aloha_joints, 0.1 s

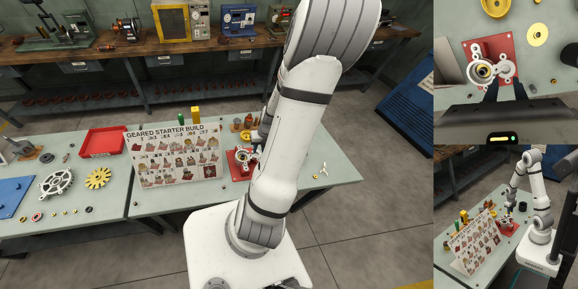R joints 30 21 135 1 24 -19, 375 -183 144, 0 0 -100, -20 -98 0, 31. Torso joints 559. Base. Head -15 53. Camera -5 131 782, 58 -15 -80, -26 -97 0
[0.528, 0.364, 2.356, 0.010, 0.419, -0.332, 0.28, 0.559, 0.000, 0.000, 0.000, -0.261, 0.926]

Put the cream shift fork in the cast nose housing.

[0.692, 0.388, 2.299, -0.003, 0.454, -0.395, 0.28, 0.559, 0.000, 0.000, 0.000, -0.259, 0.925]
